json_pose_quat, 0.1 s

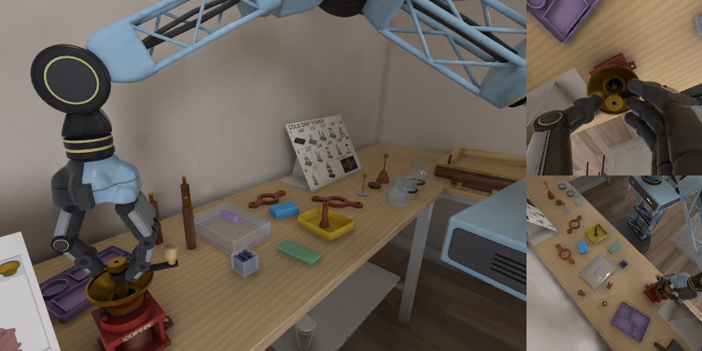R 457 681 186, 0 0 -100, -32 -95 0, 36, tips 0 -31 176, 30 29 178, 0 29 178, -30 29 178. Camera 0 687 467, 79 -51 -34, -54 -84 -1
{"arm": {"position": [0.457, 0.681, 0.186], "rotation": [0.000, -0.986, 0.164, 0.001], "gripper": 0.036, "thumb": [0.000, -0.031, 0.176], "index": [0.030, 0.029, 0.178], "middle": [0.000, 0.029, 0.178], "ring": [-0.030, 0.029, 0.178]}}

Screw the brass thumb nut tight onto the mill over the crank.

{"arm": {"position": [0.459, 0.681, 0.185], "gripper": 0.021, "thumb": [0.000, -0.024, 0.176], "index": [0.030, 0.019, 0.178], "middle": [0.000, 0.022, 0.178], "ring": [-0.030, 0.020, 0.178]}}
